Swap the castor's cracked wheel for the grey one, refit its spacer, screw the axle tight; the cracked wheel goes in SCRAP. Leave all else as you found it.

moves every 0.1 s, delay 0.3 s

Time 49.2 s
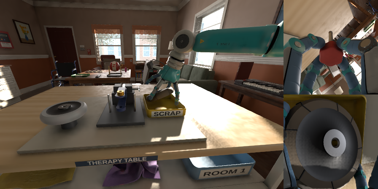C521 R524542361472593523564500577120t500428623i581500618m500562626r419500618e593492301 L391494310472567568404484476027t500520623i520500623m500479622r479500622e361453216

R502505498496500495500 Li479503489m499521490r522503488
R502504499497500495500 Li479503489m499521489r522503488
R501503498497500496500 Li479503489m499521489r522503488
R501503498497500496500 Li479503489m499521489r522503488
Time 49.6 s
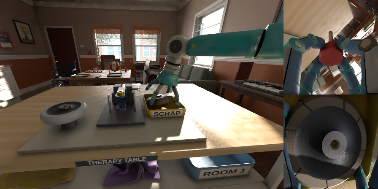C521 R522549363480596517565500576120t500428623i581500618m500562626r419500618e585495303 L388497313473567569404484477027t500520623i520500623m500479622r479500622e357457221

R501503498497500496500 Li479503489m499521489r522503488
R501503499497500496500 Li479503489m499521489r522503488
Li479503489m499521489r522503488
Li479503489m499521489r522503488
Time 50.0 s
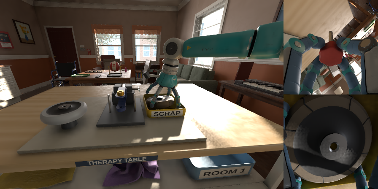C521 R525548360486598512564500577120t500428623i581500618m500561626r419500618e584492303 L391493310472567568404484476027t500520623i520500623m500479622r479500622e361453216

Li479503489m499521489r522503488
Li479503489m499521489r522503488
R501500499t500506502m500488502 Li479503489m499521489r522503488
Rt500502501m500496501 Li479503489m499521489r522503488
Rt500499500i501500499m500501500r499500499 Li479503489m499521489r522503488
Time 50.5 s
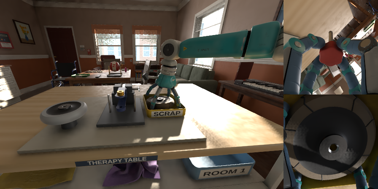C521 R523553362489599509565500576120t500428623i581500618m500561626r419500618e578495305 L388497313473567569404484477027t500520623i520500623m500479622r479500622e357457221

Rt500498499i503500498m500502500r497500498 Li479503489m499521489r522503488
Rt500497498i504500497m500503500r496500497 Li479503489m499521489r522503488
Rt500496498i505500497m500504500r495500497 Li479503489m499521489r522503488
R500496499t500492495m500514494 Li479503489m499521489r522503488
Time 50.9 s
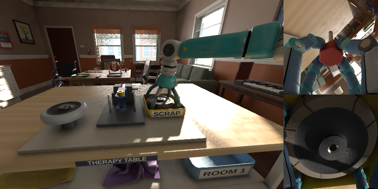C521 R523553362489599509565500576122t500427622i582500618m500562626r418500618e579495304 L388497313473567569404484477027t500520623i520500623m500479622r479500622e357457221

R500486499t500494497i501500500m500514494r499500500 Li479503489m499521489r522503488
R499474499i497500502m500513494r503500502 Li479503489m499521489r522503488
R498463497501500501500i495500503m500508496r505500503 Li479503489m499521489r522503488
R495457493502500503500 Li479503489m499521489r522503488
